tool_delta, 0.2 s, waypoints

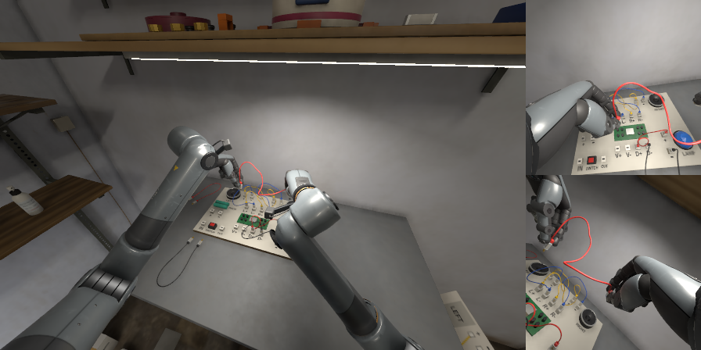R 87 369 418, 1 87 50, 1 -50 87, 0, tips 16 42 123, 24 57 124, 6 48 121, -14 43 57. L -84 370 466, 41 90 -14, -4 -13 -99, 0, tips 16 -41 123, 24 -57 125, 6 -46 122, -14 -43 56. Base. Head 0 36. Camera 1470, 0 59 81, 100 0 0

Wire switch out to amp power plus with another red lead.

R499500500500500501500t506522490i498480491m500494496r500500500 L501500501500499501500t504475488i499518492m500508495r500501500 B500500573
